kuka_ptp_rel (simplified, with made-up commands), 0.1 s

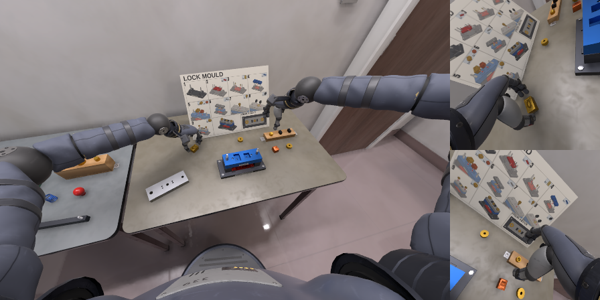R joints 111 49 -123 97 75 -42 46, 620 -240 143, 0 0 -100, 98 21 0, 67, tips 15 6 124, 24 88 125, 7 88 125, -10 40 66, -21 39 60. L joints 76 39 -92 91 68 -43 18, 598 109 35, 0 0 -100, -76 65 0, 48, tips 15 -15 124, 24 -78 126, 6 -79 125, -10 -40 66, -22 -39 59. Torso joints 599. Camera 127 -6 565, 63 -5 -77, -7 -100 0

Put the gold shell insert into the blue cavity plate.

R: GRIP(66.6)
L: PTP_REL {A1 -0.30, A2 -0.10, A3 -0.05, A4 -0.27, A5 -0.16, A6 0.28, A7 -0.09}
